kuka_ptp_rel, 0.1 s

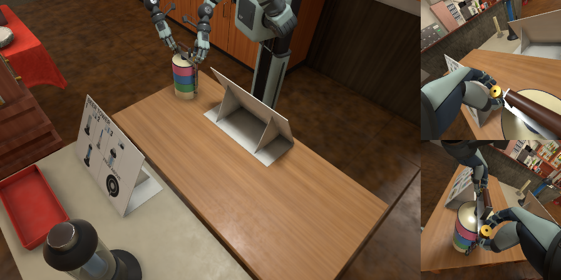R joints 122 18 45 76 6 -55 -58, 520 -17 251, -35 12 -93, 29 96 1, 32, tips 12 17 104, 20 61 106, 6 62 105, -8 34 55. L joints 147 -8 46 114 70 -21 96, 473 127 251, 39 -3 -92, -14 -99 -3, 32, tips 12 -17 105, 20 -62 106, 5 -62 105, -8 -34 55. Torso joints 698. Base. Camera 929 1106 979, -31 -55 -77, -89 46 2

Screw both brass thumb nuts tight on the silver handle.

R: PTP_REL {A1 -0.08, A2 -0.05, A3 0.00, A4 -0.16, A5 -0.01, A6 -0.08, A7 -0.01}
R: GRIP(32.7)
L: PTP_REL {A1 -0.07, A2 -0.02, A3 -0.05, A4 -0.12, A5 0.00, A6 0.01, A7 -0.08}
L: GRIP(32.0)
